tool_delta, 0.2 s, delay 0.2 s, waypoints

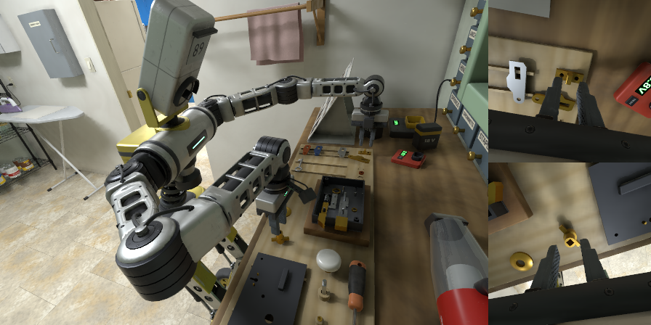R 23 466 450, 0 100 0, -52 0 -86, 30. L 390 481 829, 0 100 0, 89 0 -45, 22. Base. Camera 539, -7 52 85, 99 14 0

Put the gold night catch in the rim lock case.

R500500499500500500500 L499500522 B500500500
